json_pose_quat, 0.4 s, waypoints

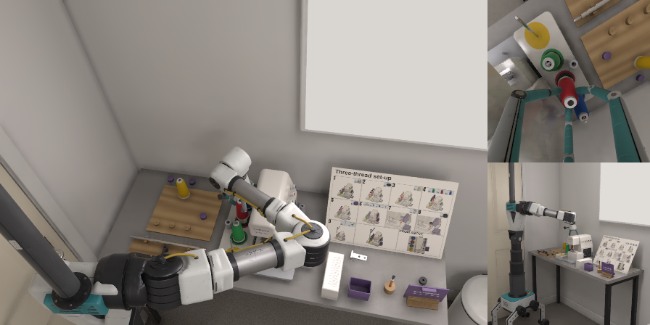R 503 -325 916, 12 5 -99, 94 33 12, 29, tips 0 -22 199, 18 11 199, -17 10 198. Base. Camera -418 -512 2281, 63 11 -77, 6 -99 -9
{"arm": {"position": [0.503, -0.325, 0.916], "rotation": [0.034, 0.576, 0.815, 0.052], "gripper": 0.029, "thumb": [0.000, -0.022, 0.199], "index": [0.018, 0.011, 0.199], "middle": [-0.017, 0.010, 0.198]}, "base": [0.000, 0.000, 0.000]}

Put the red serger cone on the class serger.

{"arm": {"position": [0.503, -0.325, 0.882], "rotation": [0.036, 0.576, 0.815, 0.054], "gripper": 0.014, "thumb": [0.000, -0.012, 0.196], "index": [0.004, 0.001, 0.194], "middle": [-0.005, 0.004, 0.194]}}
